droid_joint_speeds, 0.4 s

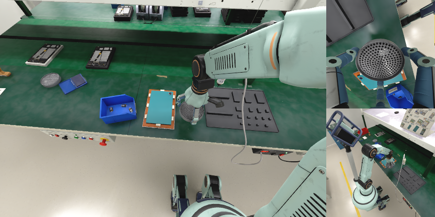R joints -17 8 117 -4 44 -106, 375 114 117, 1 1 -100, -57 82 0, 104, tips 0 -61 146, 52 29 147, -52 29 147. Torso joints 160. Base. Head 5 58. Camera 50 215 636, 53 5 -85, 9 -100 0

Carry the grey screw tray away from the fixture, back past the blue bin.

[0.00, 0.00, 0.00, 0.00, 0.00, 0.00, 0.37, 0.000, 0.000, 0.000, 0.000, 0.003, 0.000, 0.000, 0.000, 0.000, 0.000, 0.000, 0.107, 0.004, 0.00, 0.00]
